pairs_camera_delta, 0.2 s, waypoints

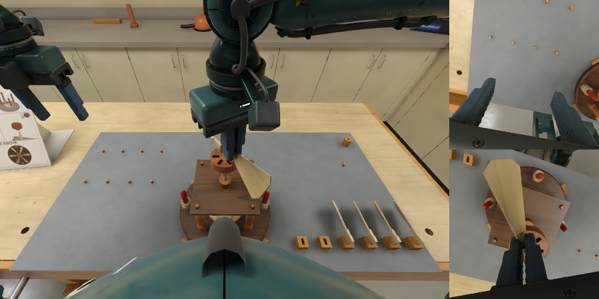R 13 3 330, 0 69 72, -87 36 -34, 5. L -329 -73 385, 0 68 73, 100 1 0, 70. Base. Head 0 47. Camera 522, 0 -68 -73

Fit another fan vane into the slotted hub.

R: position x=-1 y=+1 z=+4 rotation rx=-2.8 ry=+1.1 rz=-1.1 grip=-5 | L: position x=+0 y=+0 z=+0
